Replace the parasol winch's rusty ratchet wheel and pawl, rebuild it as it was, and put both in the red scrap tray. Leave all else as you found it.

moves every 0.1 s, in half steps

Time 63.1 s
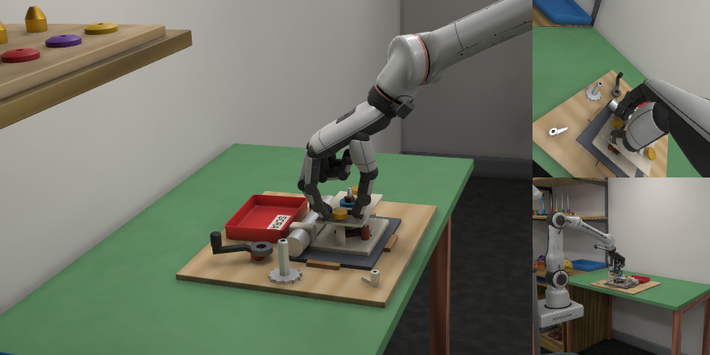C520 R531638588501600500403501522034t521538677i534594678m509594678r486557594l470555584e644537533

R488496513502532501500
R484496527500528500500
R491488531500516500500
R495482530t500503499
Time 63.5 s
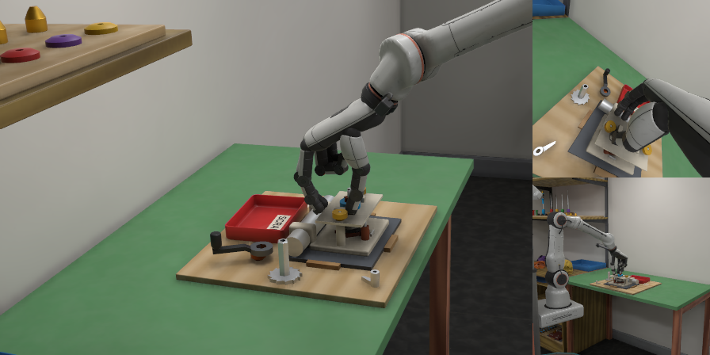C520 R528636593500600499408501538036t523536678i534594678m509594678r486557594l470555584e643537534

R479486527t501504499
R464498523t497504499
R461510505t499501500
R469514485
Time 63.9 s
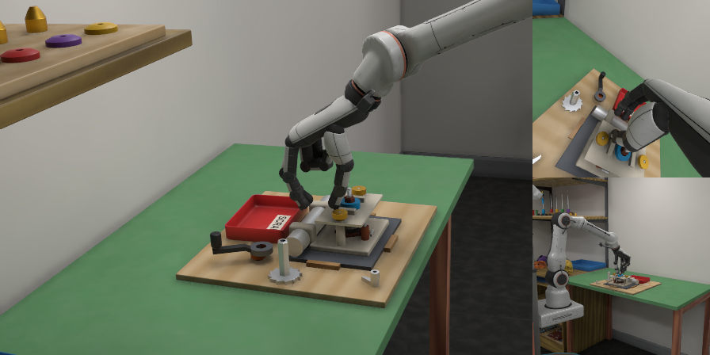C520 R521636596501600500407501538033t520539677i534594678m509594678r486557594l470555584e636538538

R482512468t501500500
R497512460
R512506458
R525504464t502494501
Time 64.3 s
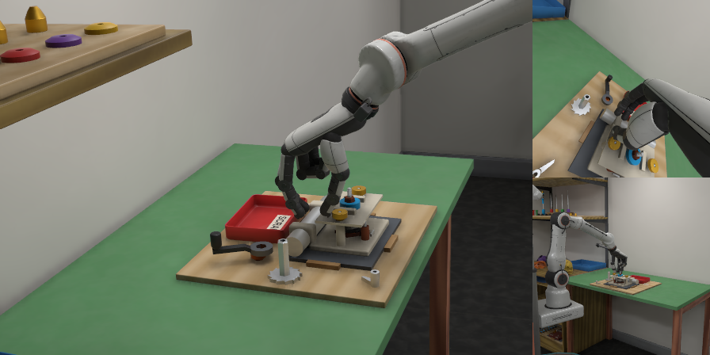C520 R520637590500600500407500538024t521548674i534594678m509594678r486557594l470555584e637538536

R537502480t502488503
R544504500t499485504
R537504521t493485503
R527502535t489486502
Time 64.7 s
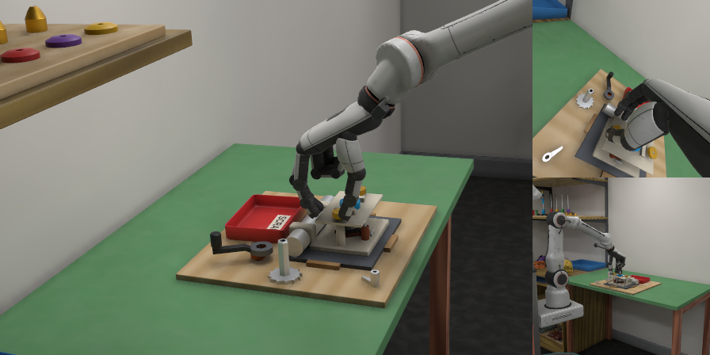C520 R527637589500600500408500538040t529533678i534594678m509594678r486557594l470555584e643537533

R518496539t487493500
R502486534t491501499
R481488528t498505499
R463498520t502507499
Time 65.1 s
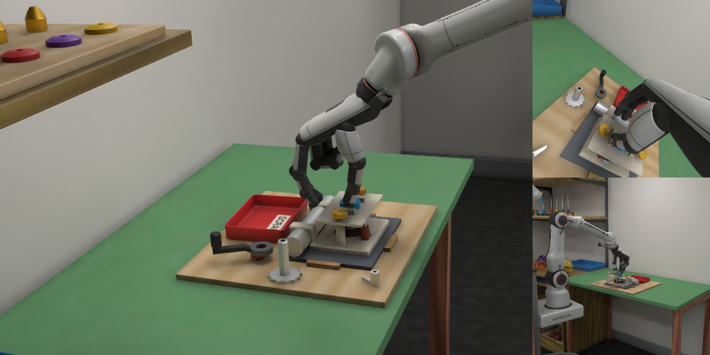C520 R525635597500600499407501538039t518534677i534594678m509594678r486557594l470555584e640538535

R462510501t504507500
R469512485t503504500
R484512468
R499512462t503502500
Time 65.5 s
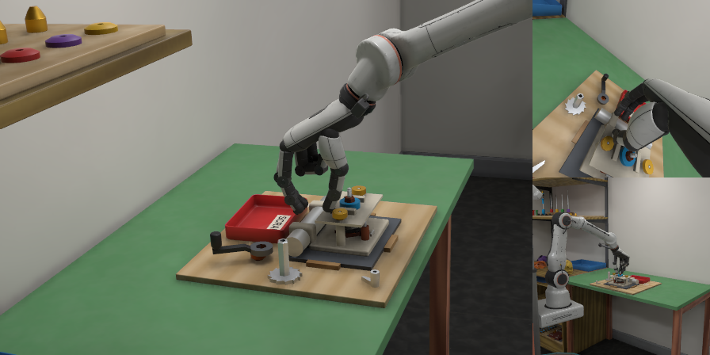C520 R519637593501600500407501538029t519543676i534594678m509594678r486557594l470555584e635538538

R512506458
R525502464t503494501
R537502480t502489502
R544502500t499485503
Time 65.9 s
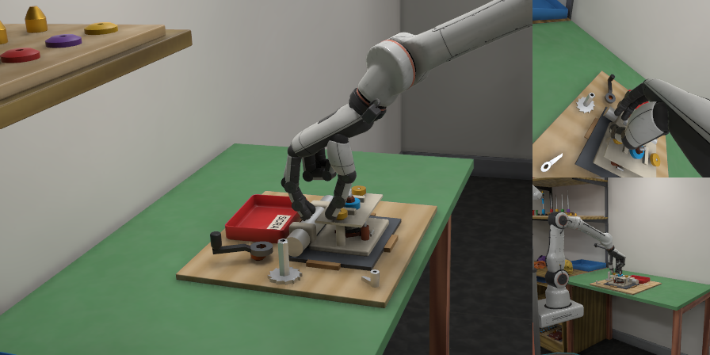C520 R522637587500600500407500538024t528548675i534594678m509594678r486557594l470555584e641538534

R537502521t494485503
R528500533t489486502
R518492539t487494501
R504484535t491502499
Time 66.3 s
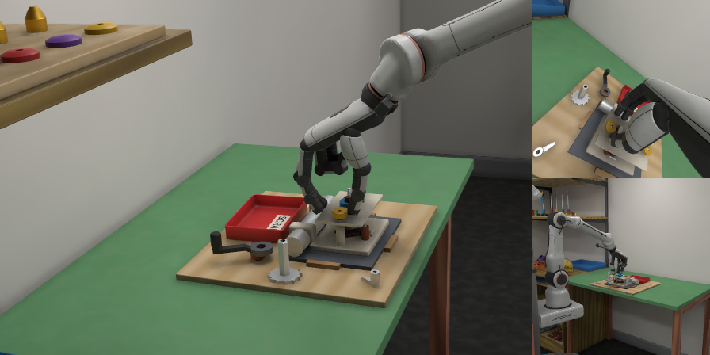C520 R528636594500600500407500538042t520531678i534594678m509594678r486557594l470555584e643537534

R481488528t497504499
R463500518t502507499
R462510503
R471512485t503504500
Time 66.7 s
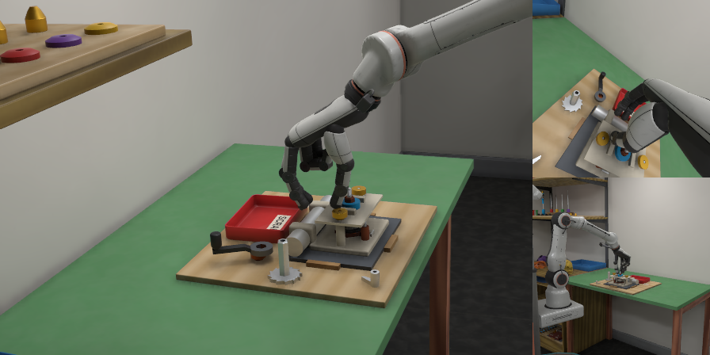C520 R521636596501600499407501538036t519537677i534594678m509594678r486557594l470555584e636538538

R484512468t502503500
R497512462t504503500
R510508457
R525502464t504495501
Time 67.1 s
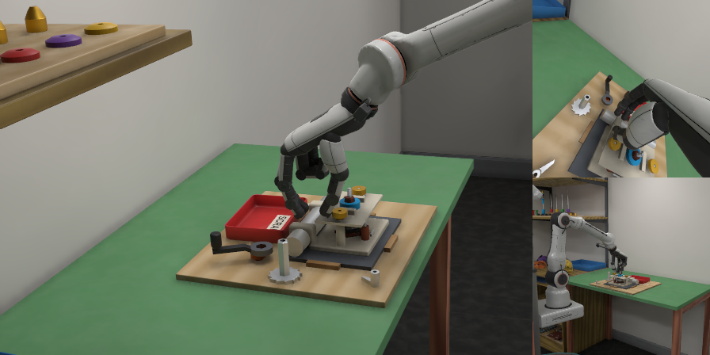C520 R520637589500600500407500537023t522549675i534594678m509594678r486557594l470555584e637538536

R539502480t502490502
R544502500t499486503
R537502521t494486503
R527500535t489487502
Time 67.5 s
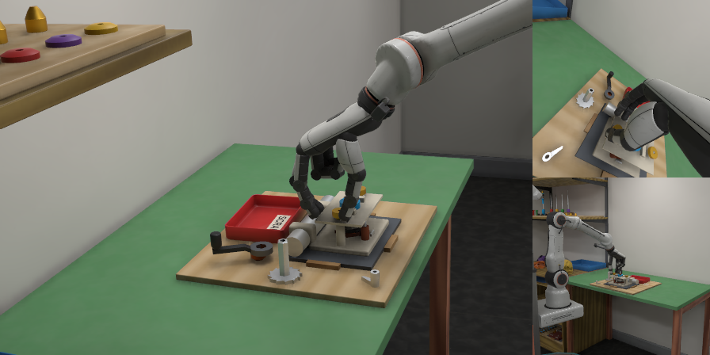C520 R527637589500600500408500538039t530533678i534594678m509594678r486557594l470555584e643537533

R518492539t487494501
R502484534t491502499
R481488528t496504499
R463498518t501506499
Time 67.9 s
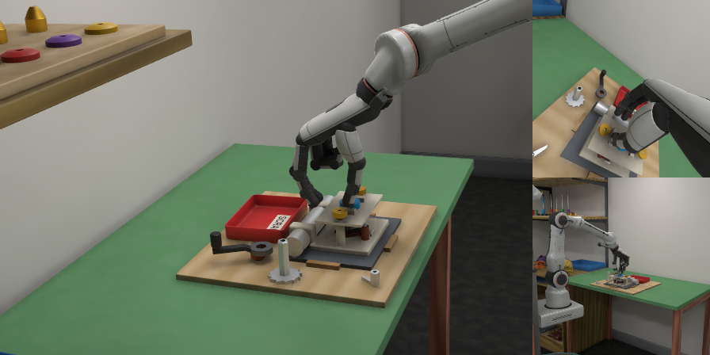C520 R526635596500600500407500538039t518533677i534594678m509594678r486557594l470555584e640538535

R462510503t503506500
R472512490t503504500
R484510489
Rt503503500
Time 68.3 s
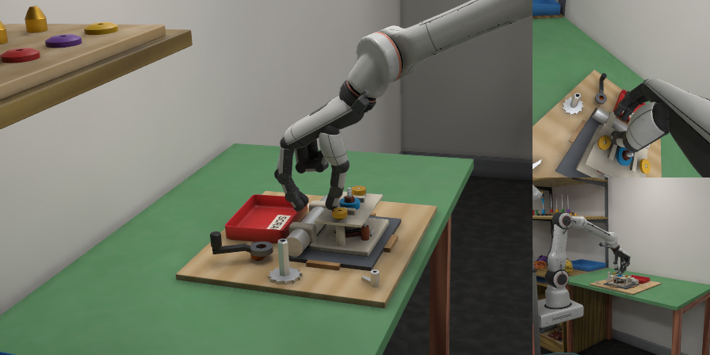C520 R520636596501600500407501538035t519537677i534594678m509594678r486557594l470555584e635538538

Rt504503499
Rt504503499
R502508492t504503499
R500508477t502501500
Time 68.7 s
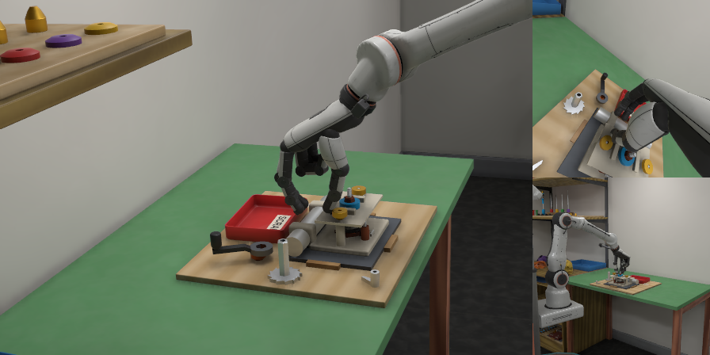C520 R519637595501600500407501538031t522541676i534594678m509594678r486557594l470555584e635538538

R502502463t500499501
R512502458
R525502466t500493502
R536502484t499489502
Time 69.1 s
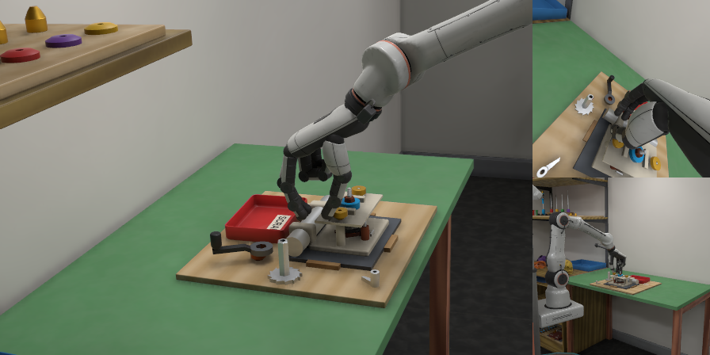C520 R521637588500600500407500538024t525549675i534594678m509594678r486557594l470555584e639538535

R543502502t496486502
R537500523t492488502
R527498535t489492501
R514488537t491501500
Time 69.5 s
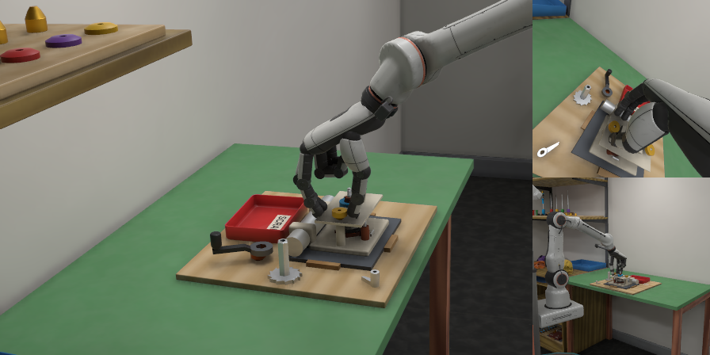C520 R528638591500600500407500538041t521531678i534594678m509594678r486557594l470555584e643537533

R501482532t497504499
R481488528t501506499
R463498520t503506499
R462508503
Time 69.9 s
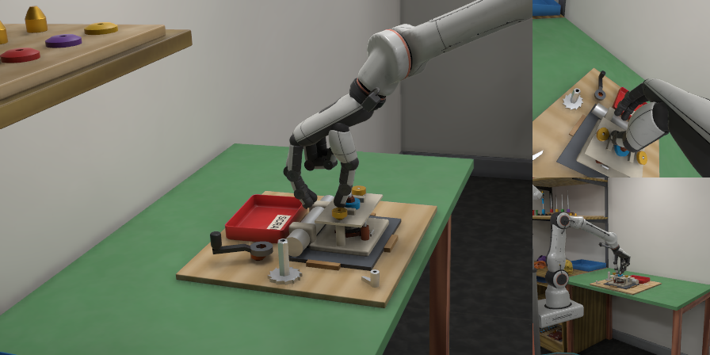C520 R523636597501600499407501538034t520538677i534594678m509594678r486557594l470555584e638538537

R471514485
R484512468
R497512462t503501500
R510506457t504498501
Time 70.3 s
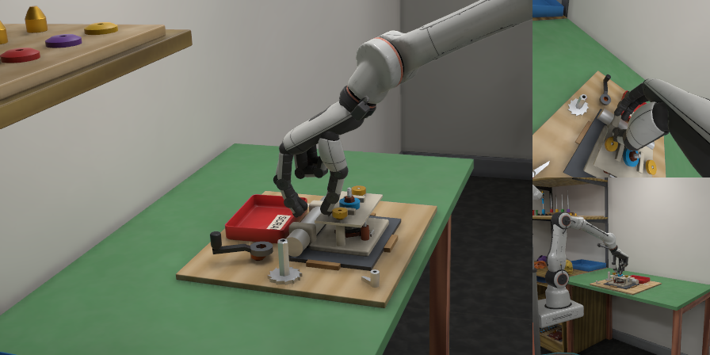C520 R519637591501600500407501538026t520546675i534594678m509594678r486557594l470555584e636538537

R525502464t504494502
R537502480t502489502
R543504502t498486503
R536502521t494488502
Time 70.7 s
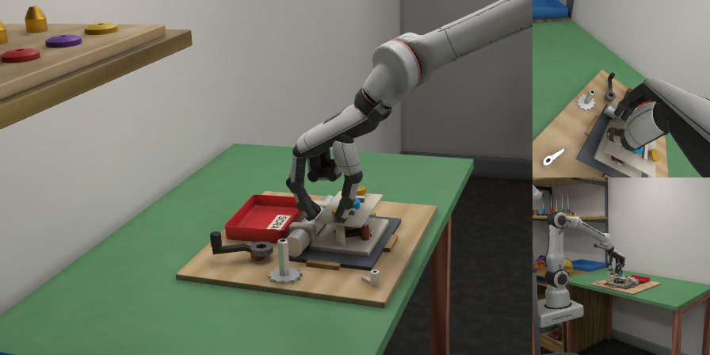C520 R525637587500600500407500538033t530540677i534594678m509594678r486557594l470555584e642537534

R525498535t490493501
R515488536t491501499
R503482532t495504499
R481488528t500506499
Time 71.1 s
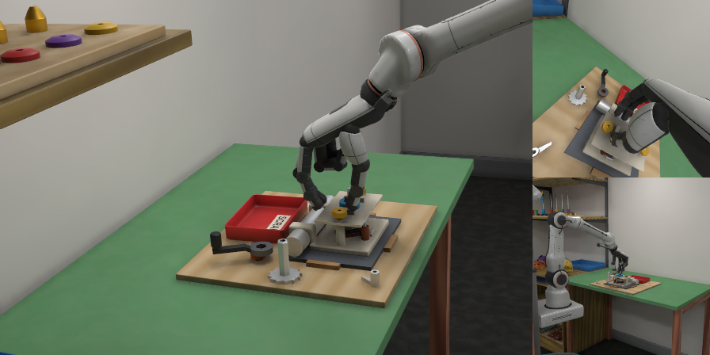C520 R527635595500600500407500538038t519534677i534594678m509594678r486557594l470555584e642537534

R463498520
R462510501t502504500
R472514483t502502500
R484512470
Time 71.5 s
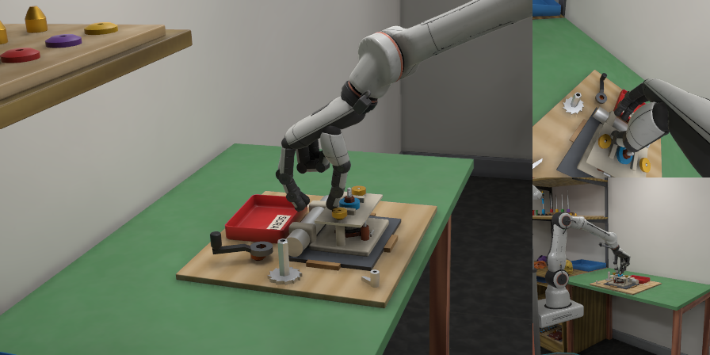C520 R520636595501600500407501538033t519539677i534594678m509594678r486557594l470555584e636538538

R497512462
R512506458t503498500
R528502462t503494501
R537502480t501490502
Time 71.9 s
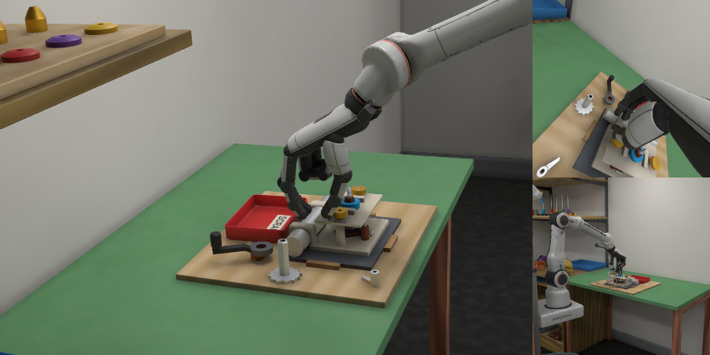C520 R522637587500600500407500538025t527547675i534594678m509594678r486557594l470555584e639538535

R546502499t497486503
R548500508t494488502
R543500509t490491501
R524500503t494498500
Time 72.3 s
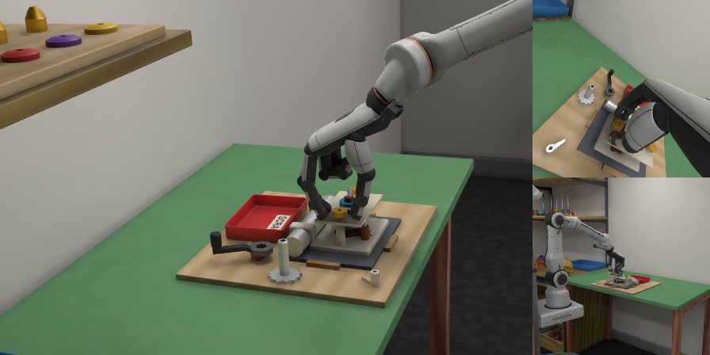C520 R530638588500600500407500538039t521534677i534594678m509594678r486557594l470555584e646537532

Rt499503500
R502498499t501505500
hold
hold
hold
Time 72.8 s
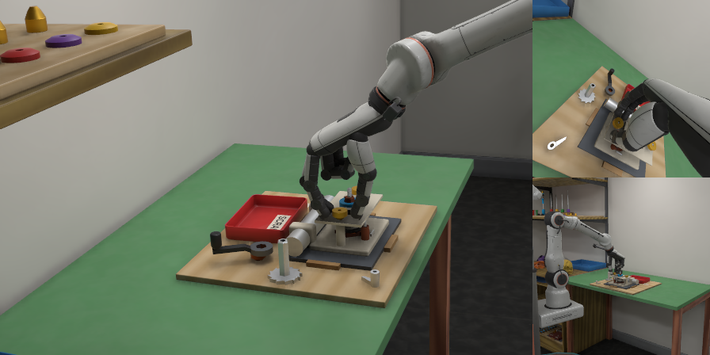C520 R531637588500600500407500538034t521538677i534594678m509594678r486557594l470555584e646537531

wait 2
Rt500506500i500495500m500496500
Rt500507500i500494500m500494500
Rt500507500i500494500
Rt500507500i500494500m500494500
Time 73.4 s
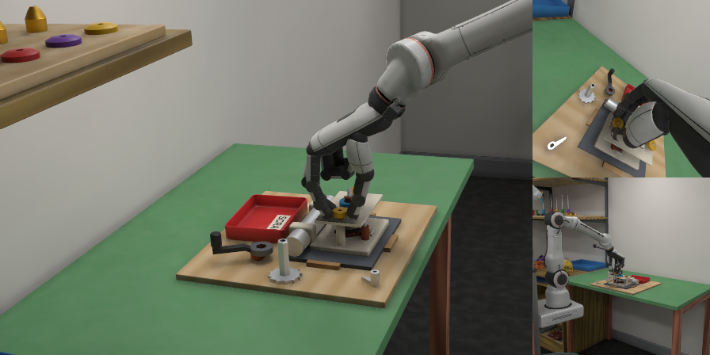C520 R531637588500600500407500538022t521545677i534587678m509588678r486557594l470555584e646537531

Rt500503500i500494500m500494500
Rt500503499i500498499m500499499
Rt501508497i499497498m500498498r500500498l500500499
Rt501512496i499496498m499496497r500500496l501500496
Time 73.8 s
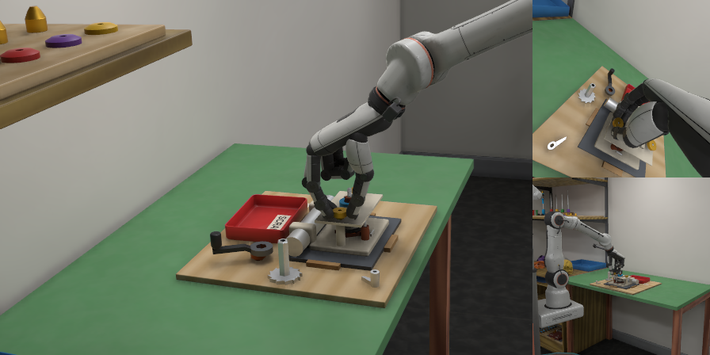C520 R531637588500600500407500538019t521546677i534586678m509587678r486557594l470555584e646537531

Rt501512497r500500496l501501496
Ri499494498m500495498r500500496l501501496
Rt501510497r500500496l501501496
Rr500500496
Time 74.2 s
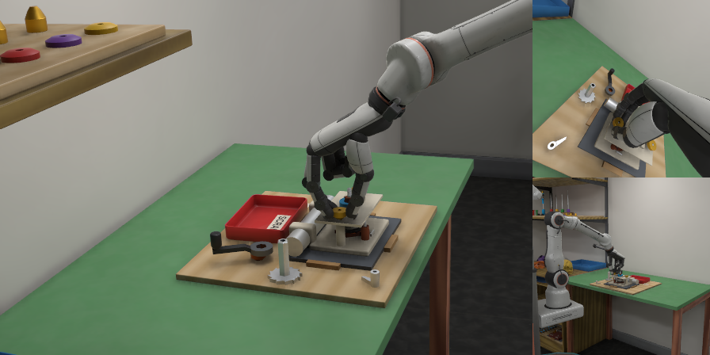C520 R531638588500600500407500538018t521548677i534586678m509587678r486557588l470557579e646537531

Rr500501496l500501497
Rr499501496l500501497
R502500501500494500500
R502500501500482500500r499501497l500501497
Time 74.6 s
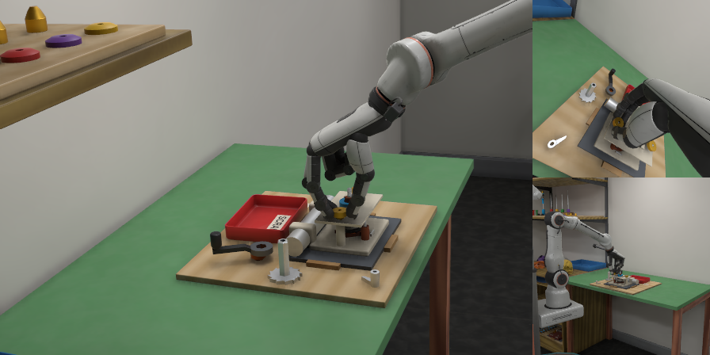C520 R531638588501600500406501534018t521547676i534586678m509587678r486557583l470558575e646537532

R502498501500470500500
R502498501500464500500r500502498l500501498
R499496502499468502500
R499494502498482501500
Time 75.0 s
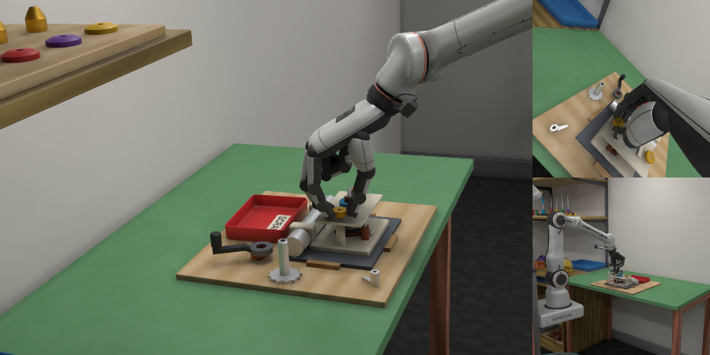C520 R531637588500600501401500511018t521547676i534586678m509587678r486559581l469559572e643537534

R502490501r499502499
hold
hold
hold
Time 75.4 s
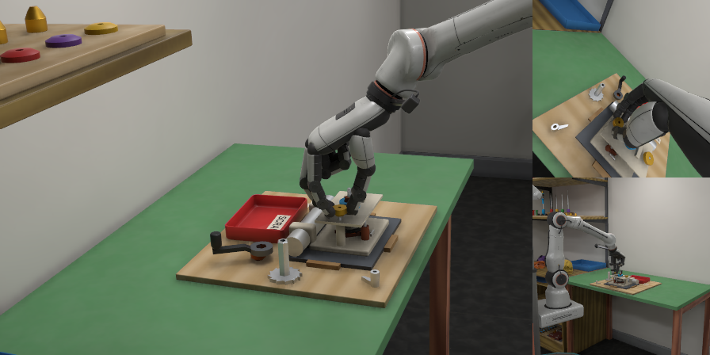C520 R531636588500600500401500510018t521547676i534586678m509587678r485561580l469559572e643537534

R502484501
R505468504500504500500
R517452520502512501500
R535448537500518500500
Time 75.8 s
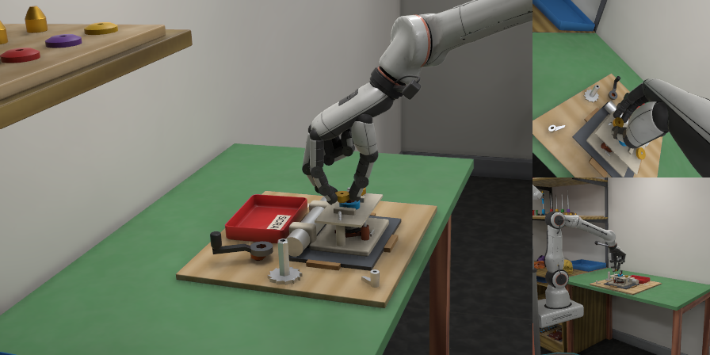C520 R532631590500600500401500515018t521547676i534586678m509587678r485561580l469559572e645537532

R552460557500522500500
R563480571500524500500
R567496576501524498500
R569506577501526498500
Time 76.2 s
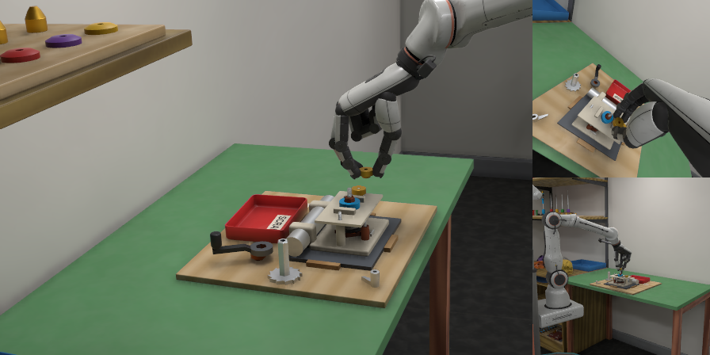C520 R547625606499600500406500534018t521547676i534586678m509587678r485561580l469559572e649537528

R568514574501526498500
R566522574501524498500
R559540567501524496500
R552560557501526496500
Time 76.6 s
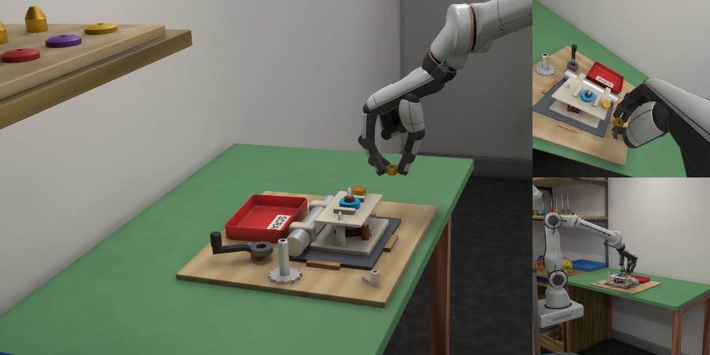C520 R560632621500600499414500551018t521547676i534586678m509587678r485561580l469559572e648537529

R540578543502526499500
R529588529502524499500t502510498r500501499
R516582515502520499500
R507570506502516499500
